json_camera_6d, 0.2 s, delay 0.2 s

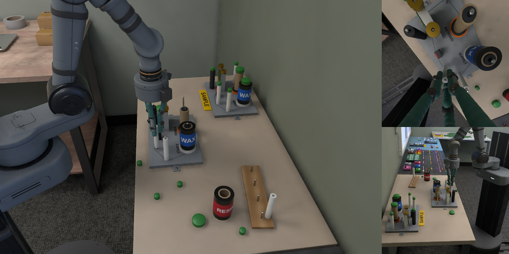R -117 9 984, -1 79 62, 96 -18 24, 14. Base. Camera 718, 0 -78 -62
{"arm": {"position": [-0.117, 0.009, 0.984], "rotation": [-0.296, -0.589, 0.752, 0.955, -0.177, 0.238], "gripper": 0.014}, "base": [0.000, 0.000, 0.000]}

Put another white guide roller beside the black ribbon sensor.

{"arm": {"position": [-0.117, 0.017, 0.989], "rotation": [-0.296, -0.587, 0.753, 0.955, -0.183, 0.233], "gripper": 0.029}, "base": [0.000, 0.000, 0.000]}
